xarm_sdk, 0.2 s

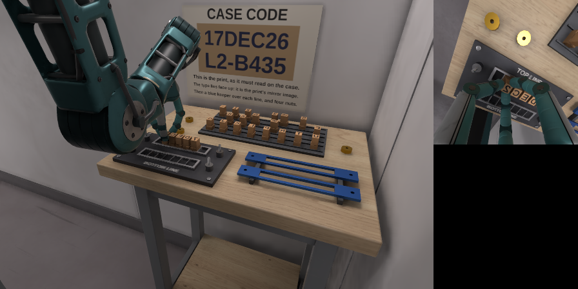R 329 210 49, 3 2 -100, 37 -93 -1, 15, tips 0 -12 151, 15 9 152, -15 9 153. Base. Camera 0 -308 354, 61 62 -50, 70 -71 -1
arm.set_servo_cartesian([328.8, 210.5, 49.3, -179.7, -1.9, 21.4])
arm.set_gripper_position(84)
arm.move_thumb(0.0, -12.1, 151.2)
arm.move_index(15.1, 8.7, 152.5)
arm.move_middle(-15.0, 8.7, 152.8)
base.move(0.0, 0.0, 0.0)

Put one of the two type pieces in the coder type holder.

arm.set_servo_cartesian([328.7, 210.3, 49.5, -179.7, -1.9, 21.0])
arm.set_gripper_position(5)
arm.move_thumb(0.0, -11.1, 151.2)
arm.move_index(14.1, 8.7, 152.5)
arm.move_middle(-14.0, 8.7, 152.8)
